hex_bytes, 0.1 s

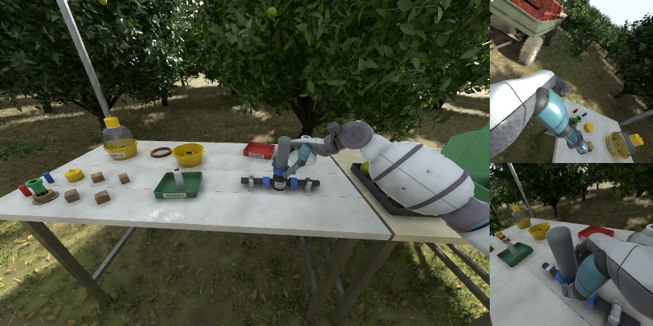R 140 334 532, -63 75 -21, -32 -1 95, 49, tips 22 24 153, 34 92 154, 9 93 154. L -600 124 263, -13 46 88, 96 -14 22, 119, tips 21 14 152, 30 -130 154, 6 -130 154. Base. Head -1 30. Camera 420, 0 51 86, 100 0 0

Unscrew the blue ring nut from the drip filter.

80080980093E7FC692B74800800800800800800800800800800800800800800800000800800800800800800800800800800800800800800
